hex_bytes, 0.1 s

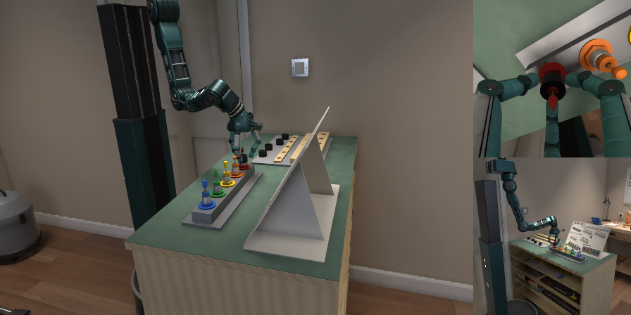R -3 383 1107, 0 100 0, -98 0 -18, 40, tips 0 -28 152, 25 14 152, -24 14 152. Base. Camera 1332, -2 33 94, 100 7 0

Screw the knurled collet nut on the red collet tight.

800804806800800800C428008217FF7CF7DF80681C7F5800800800800
